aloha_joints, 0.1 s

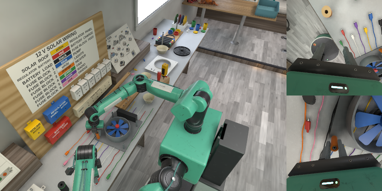R joints 89 6 -99 73 91 -81 127, 631 62 54, 0 0 -100, -86 -51 0, 21. L joints 114 75 -101 131 103 -95 -74, 408 336 208, 0 0 -100, 76 -65 -1, 56. Torso joints 595. Base. Camera 14 584 1160, 33 -63 -70, -88 -47 1
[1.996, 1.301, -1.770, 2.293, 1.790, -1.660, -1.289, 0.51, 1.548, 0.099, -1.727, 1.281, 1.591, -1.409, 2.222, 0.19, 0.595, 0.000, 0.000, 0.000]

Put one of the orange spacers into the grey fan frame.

[1.996, 1.301, -1.770, 2.293, 1.791, -1.661, -1.289, 0.51, 1.547, 0.099, -1.728, 1.283, 1.591, -1.410, 2.224, 0.31, 0.595, 0.000, 0.000, 0.000]
